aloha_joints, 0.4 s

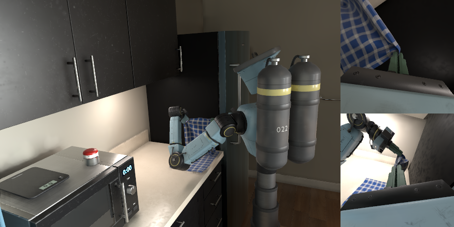R joints 88 13 -105 131 -17 -67 -104, 353 148 1176, 61 79 1, 71 -56 43, 3. L joints 24 40 11 123 -109 81 127, 476 286 1181, 71 -55 -44, 68 38 63, 2. Torso joints 353. Camera -1141 861 1678, 93 -27 -26, -30 -95 -7
[0.418, 0.700, 0.186, 2.150, -1.894, 1.412, 2.217, 0.02, 1.537, 0.236, -1.834, 2.283, -0.298, -1.170, -1.807, 0.02, 0.353]

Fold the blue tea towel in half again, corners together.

[0.153, 0.704, 0.367, 2.183, -1.839, 1.431, 2.055, 0.00, 1.547, 0.123, -1.980, 2.202, -0.351, -1.046, -1.906, 0.00, 0.353]
